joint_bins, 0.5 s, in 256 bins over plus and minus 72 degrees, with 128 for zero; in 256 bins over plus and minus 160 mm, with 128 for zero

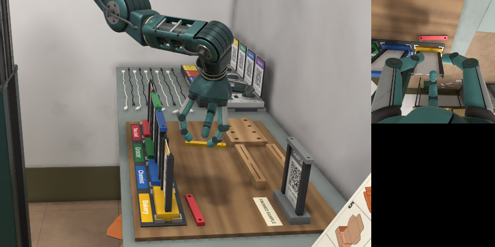R joints 52 49 43 32 -111 73, 418 -365 212, -12 -1 -99, -44 -90 6, 43, tips 0 -30 152, 26 15 152, -26 15 152. Torso joints 836. Base. Camera 202 -1348 633, 16 92 -36, 99 -16 5

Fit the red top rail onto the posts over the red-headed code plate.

128 128 126 127 130 127 74 128 128 128 128 128 128 128 128 128 93 128 128 128
